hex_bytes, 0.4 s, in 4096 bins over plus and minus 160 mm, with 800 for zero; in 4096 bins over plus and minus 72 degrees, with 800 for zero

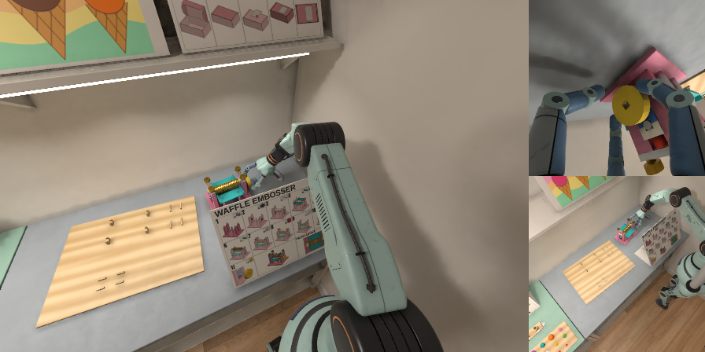R -60 705 636, -60 79 -9, -65 -55 -53, 51, tips 0 -26 146, 33 17 149, -33 16 149. Base. Camera 754, 0 72 69, 100 0 0

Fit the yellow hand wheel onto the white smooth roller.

80B82D8228009098B9BEE800800800800800800800800800800800800
